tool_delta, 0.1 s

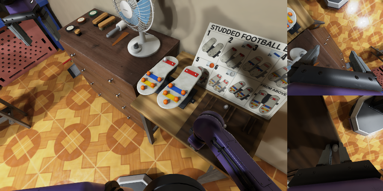R 143 659 174, 0 100 0, -80 0 -60, 26. L -383 264 442, 0 100 0, -100 0 -10, 94. Base. Camera 681, -10 83 55, 99 13 0

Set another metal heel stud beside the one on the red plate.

R500500500500500500474 L500500500 B500500500
